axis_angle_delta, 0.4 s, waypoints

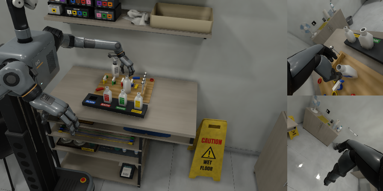R 391 -409 1434, 0 0 -100, 100 0 0, 96, tips 17 -13 122, 29 106 123, 6 107 125, -18 107 121. L 405 605 1018, 0 1 -100, -93 36 0, 48, tips 16 -14 123, 26 -79 125, 6 -79 124, -13 -40 66. Base. Camera 758 -987 2051, -11 79 -61, 99 16 4

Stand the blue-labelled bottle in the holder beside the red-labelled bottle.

right position: 0.0 0.0 0.0
left position: -0.1 0.0 -0.4; rotation: 0.29 0.95 0.10 0.1; gripper: 4.2; thumb: 0.0 -0.5 0.0; index: 0.0 0.5 0.0; middle: 0.0 0.5 0.0; ring: 0.0 0.0 0.0
base: 0.0 0.0 0.0
